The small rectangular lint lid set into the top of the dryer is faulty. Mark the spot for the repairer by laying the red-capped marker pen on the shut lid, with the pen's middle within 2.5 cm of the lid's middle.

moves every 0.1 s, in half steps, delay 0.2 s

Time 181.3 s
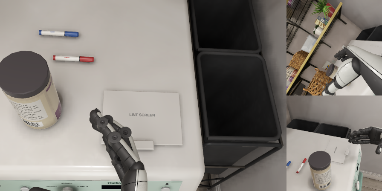C562 R483633286416495553553505584136t521485675i530648677m506649678r482650673l460647646e444581183

hold
R498500499i499500500m500498500
Ri497500500m500473498r500485502l500497502
Ri494500500m501437479r501441491l502469509
Ri493500499m502422446r502416458l508424494
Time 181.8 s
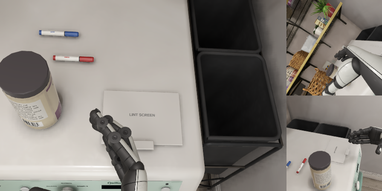C562 R483633286416495553553505584136t521485675i529648677m506648678r482649673l460647646e444581183

Rm503443439r503428424l510413455
Rm502476456r502466434l506445432
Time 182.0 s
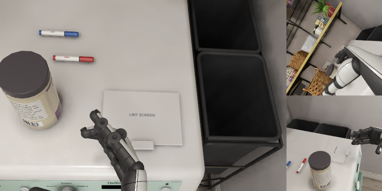C562 R483633286416495553553505585119t521485675i525648677m506601667r483609671l461628653e444581183

R500498500l502485450
Rm500498491r501500491l500501478
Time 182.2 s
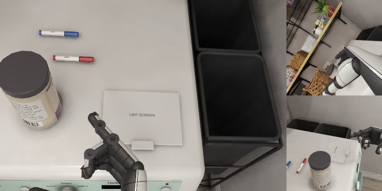C562 R482633286416495553553505584098t521484675i522644678m508564621r485558615l469558623e444581183

Ri499501500m500500493r501501496l501501494
R499502504499498498500t500506501i499496500l501500496
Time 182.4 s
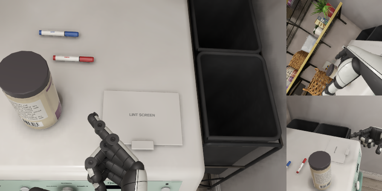C562 R483633286416495553553505584097t521484675i522643678m509562612r485556597l469555590e444581183

R497504510498498493500t500511501i500490500
R496508520496496486500t500513501i500488500
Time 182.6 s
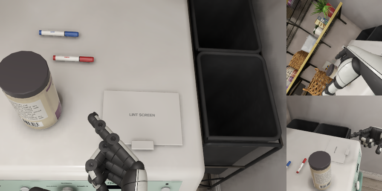C562 R483633286416496553553505585097t521484675i521644678m509561607r486557594l469555586e444581183

R496510528493494481500t500513500i500489500
R497514537490492476500t500513500i500488500
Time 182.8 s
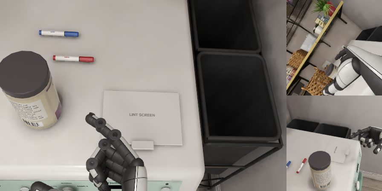C562 R482634287415499552552504585085t522493676i521635678m509562606r486557593l470555585e444581183

R498516543492492471500t500513500i500488500
R497520551491490468500t500513500i500489500
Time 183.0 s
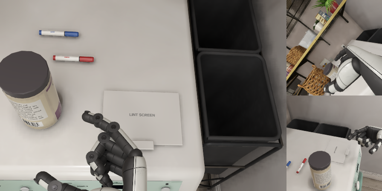C562 R482636291413507550550502587073t522501677i521629678m509562606r486557593l470555585e445582184

R498522556491490468500t500512500i500488495
R498526568491490466500t500510499i500488489
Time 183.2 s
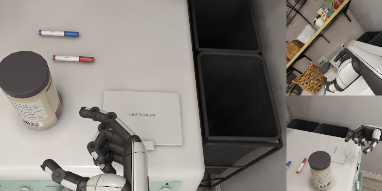C562 R482639296413519546546500589061t522509677i521620678m509562606r486557593l470555585e447582186

R495532578491488466500t500509494i501488482
R490538589492488471500t500510486i502489483
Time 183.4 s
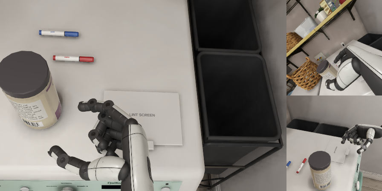C562 R482642302414531540542498591049t522516677i521612675m509562605r486557593l470555585e449583189

R487542592493488475500t501509484i502491490
R486546594496488480500t500503491i501497496
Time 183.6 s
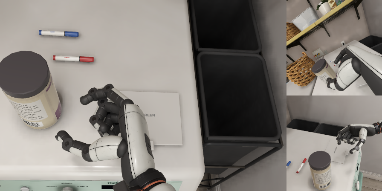C562 R481647311416543534536496593039t522523673i522603663m509562605r486557593l470555585e452584194

R488548595498488485500t501505490i500498499
R489548593500488487500t501504494
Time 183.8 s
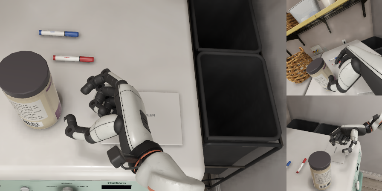C562 R480652321418551528530496595030t523529662i524598657m509562605r486557593l470555585e456587200

R489546593502488488500
R489546593502490488500t501503499i500499500
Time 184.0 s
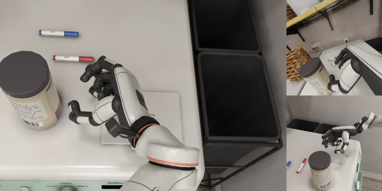C562 R479658332419555522524496597027t523531658i524598656m509562605r486557593l470555585e461592209

R485546593502490486500t500503500
R481548590503492484500
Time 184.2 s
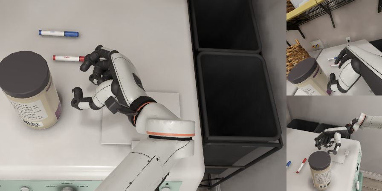C562 R478664342421559517518495598025t523533655i524597656m509562605r486557593l470555585e465597218

R480552588501492482500t500502500i500499500
R480552582501492482500t501504499i501497499m500500498r500500498l500500498
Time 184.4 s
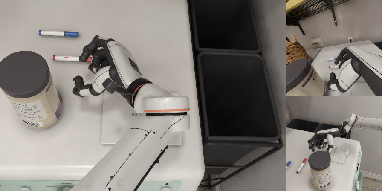C562 R477669352423563513512494599023t524535655i524597656m509562605r486557593l470555585e467604226

R481552571502492480500t500501499i500499499m501500500r499500500l500500499
R485544556502494480500i500500501m500500501r500500501
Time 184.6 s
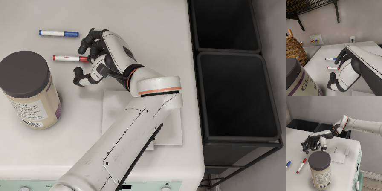C562 R475676361428568510508494600022t523536655i524597656m509562605r486557593l470555585e469612234

R487536544501496482500i500501501
R491528531502498486500t500499501i500501501r500500501l501500501
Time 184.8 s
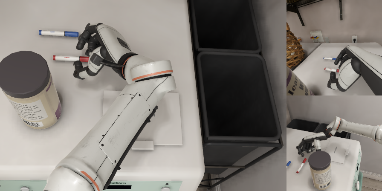C562 R473682368433574507503494600019t524538654i524595655m509562605r486557593l470555584e469620241

R494520521502500492500
R499510510501500496500
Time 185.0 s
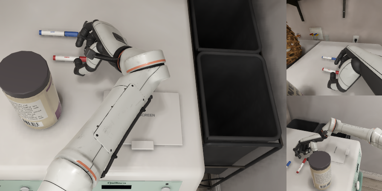C562 R472686373437578505500494600021t524537654i524596657m509562606r486557594l470555584e469625245

hold
hold
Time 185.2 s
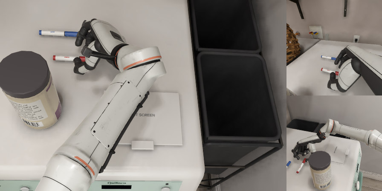C562 R472688375439579505500494600021t524536655i524597657m509562606r486557594l470555585e468628247

hold
hold
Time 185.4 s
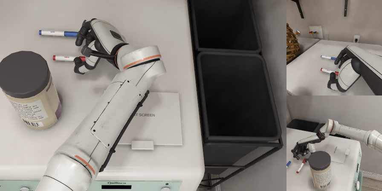C562 R472689375439579505500494600022t524536655i524597657m509562606r486557594l470555585e468629247

hold
R499496498
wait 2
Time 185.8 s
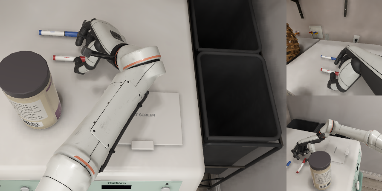C562 R472689375439579505500493600022t524536655i524597657m509562606r486557594l470555585e468629247

hold
R496508499t501504500i500496500
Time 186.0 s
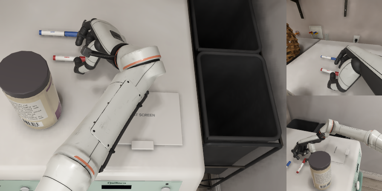C562 R472688375439579505500493600022t524536655i524597657m509562606r486557594l470555585e468629247

R496520501t500504499i500497499m500500499r500500499l500500499
R495528503t501509497i501492497m500500496r500501496l500501497
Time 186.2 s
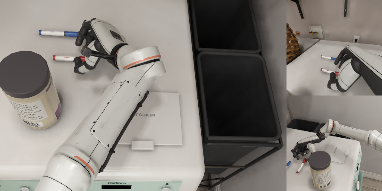C562 R472689375439579505500493600021t524536655i524597657m509562606r486557594l470555585e468629247

R496530501t500500499i500498499m500501500r500500499l500500499
R496528499t500505498i501493498m500500498r500500498l500500499
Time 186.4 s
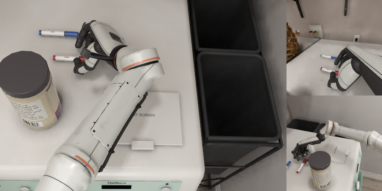C562 R472692375439579505500493600017t524540654i524594656m509562605r486557594l470555584e468629248

R498522499t500497502i500502502m500500503r500500502l500499502
R498514499t500501500i500498500m500500501r500500501l500500501
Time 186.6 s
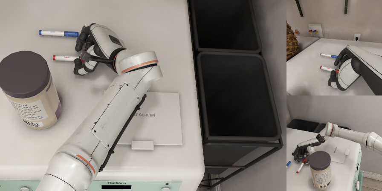C562 R471695376439579505500493600013t524542653i525591655m509562604r486557592l470556583e468631248

R499508498t500497502i499503502m500500502r500500502
Rl501500501
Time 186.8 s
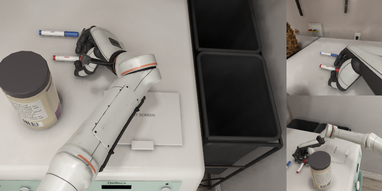C562 R471698376439579505500493600012t524542654i525590656m509561604r486557592l469555584e468632249

hold
Ri500501500
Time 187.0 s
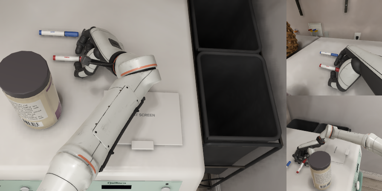C562 R471698376439579505500493600014t524542654i524591656m509562604r486557593l469555584e468632249

Rm500501501
Rt500504500i500496500
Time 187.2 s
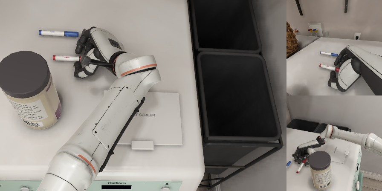C562 R471698376439579505500493600015t524541655i524592657m509561605r486557594l470555585e468632249

R499502498t500505500i501495500m500500501
R499504498i501494500
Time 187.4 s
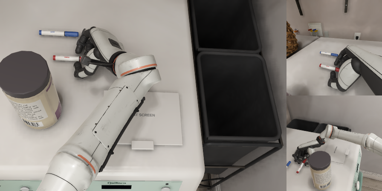C562 R471698376439579505500493600015t524541655i524593657m509562605r486557594l470555585e468632249

Rt500503500i501494500
Ri500494500
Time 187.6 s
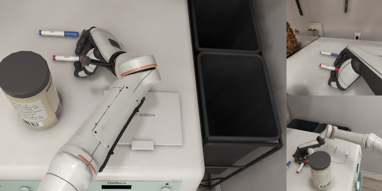C562 R471698376439579505500493600010t524544655i525589657m509562605r486557594l470555585e468632249

Rt500502500i500494500
Rt500503500i501494500
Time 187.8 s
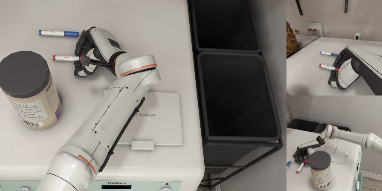C562 R471698376440579505500493600006t525546655i525586657m509562605r486557594l470555585e468632249

Rt500504500i501494500
R499504498500500500500t500504500i500500499
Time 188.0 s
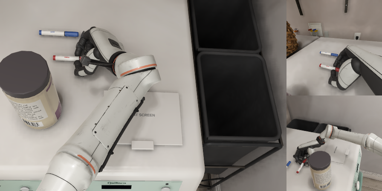C562 R471698376440580505500493600004t525547655i525583657m509562605r486557594l470555585e468632249

Rt500500499i500498499
R499502498t500501499i500496498m500500499r500500499l500500499
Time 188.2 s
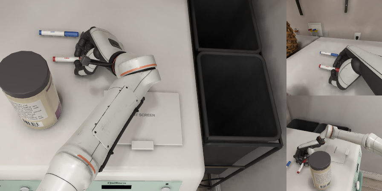C562 R471698376440580505500493600001t525549655i526580658m509561605r486557594l470555585e468632249

R499500498t500503498i501493497m500500496r500500496l500500496
R499494498t500506498i501493497m500500495l501500496
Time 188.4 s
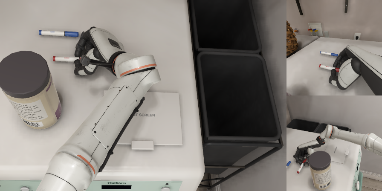C562 R471698376440580505500493600001t525549655i526580657m509561605r486557594l470555585e468632249

R499480498m500500495r500500496l501501496
R499466498t501505498i501496498m500500495r500500496l501501496
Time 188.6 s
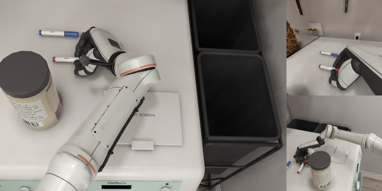C562 R471698376440580505500493600000t525549654i526578657m509562602r486557592l470555582e468632249

R499452498t501503499i501498499m500500496r500500496
R499450498m500500496r500501496l500501497
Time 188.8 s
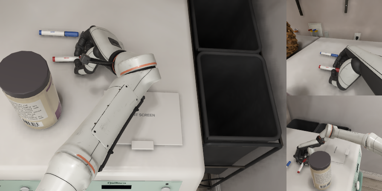C562 R471696376440580505500493600000t524549655i526578657m509562599r486557589l470556580e468631249

R501466498i500497499m500501497l500501498
Rm500501499r499502498
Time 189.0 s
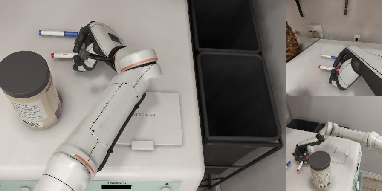C562 R471691376440580505500493600000t524549655i527579657m509562596r486557587l470556578e468630248

R499500498
hold
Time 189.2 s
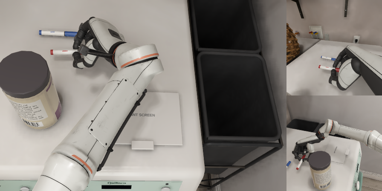C562 R471688376440580505500493600000t524549655i526579657m509562594r486558585l470557577e468629248

R501496496
R512490487500502500500
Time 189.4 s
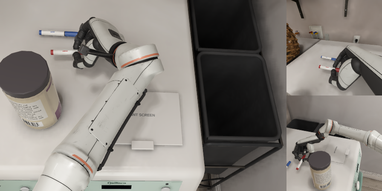C562 R471688376440580505500493600000t524549655i526579657m509563594r486558584l470557576e468629248

R525486474500506500500
R536484463500510500500
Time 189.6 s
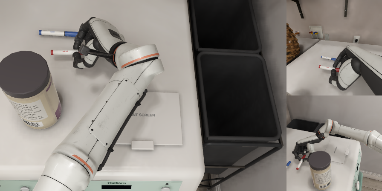C562 R472688375440580505500493600000t525549655i526579657m509563594r486559584l470557576e468629248

R545484455500516500500
R553484447500522500500
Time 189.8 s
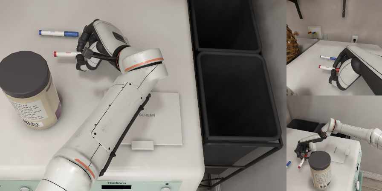C562 R475687372440579507503493600000t525549655i526579657m509563594r486559584l470557576e468626245

R560484439500526500500
R566488434501530498500t501504498i501496498r500501499
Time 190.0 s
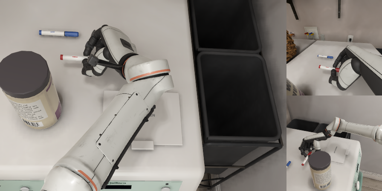C562 R480685368440579512510493599000t525549655i526579657m509563594r486559584l469557576e468619241

R566492434499532498500i501495498m500500498r500501498l500501498
R564496434498534499500t500505498m500501497r500501497
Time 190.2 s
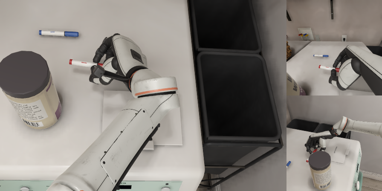C562 R488684361442579519521493597000t525549655i526579657m509563594r486559584l469557576e468612234

R558498438498534499500t500506498i501494497m500501496r500501497l500501497
R555500443498534499500m500501497r500501497
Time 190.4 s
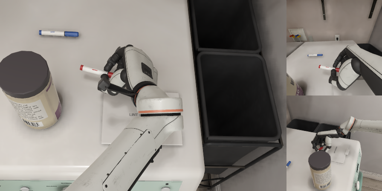C562 R495683354445579526534493594000t525549654i526578657m509563593r486559583l469558575e467605227

R554502445498536499500t501506497r500502498l500501498
R552508447499536498500m500500499
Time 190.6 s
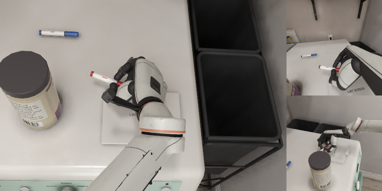C562 R502683348448579533546493589000t524549655i526578657m509564591r486560581l469559574e465600221

R548510450499534498500
R543514452498532499500
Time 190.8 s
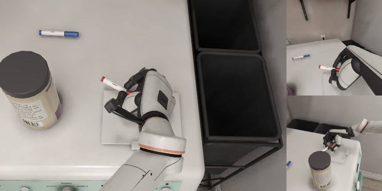C562 R508684343453579540558493581000t524549655i526578657m509564590r486561580l469559573e463596216

R537520459498528499500
R534530464499520498500
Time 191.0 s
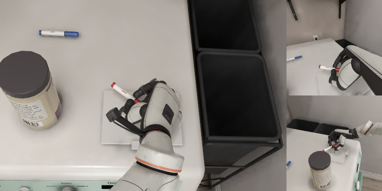C562 R514685338459579546568493573000t524549654i526578657m509564590r486561580l469560572e461593212

R529536471499514498500
R518536482t501505498i501495498r499500499
